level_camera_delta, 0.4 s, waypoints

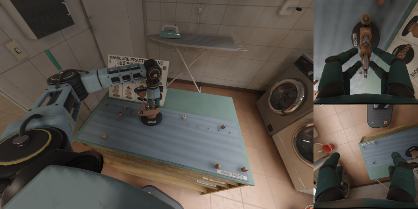R 346 175 53, 0 100 0, -88 0 48, 112, tips 19 -66 131, 19 66 131, -19 66 131, -19 -66 131. L -18 489 427, 1 100 0, -14 0 99, 32, tips 19 24 131, 19 -24 131, -19 -15 133, -19 14 133. Base. Head 29 49. Camera 631, 0 75 66, 100 0 0

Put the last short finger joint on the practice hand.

R501500500m500500500 L500466500500500501505t500502500i500498500m500495500r500505500 B500500500
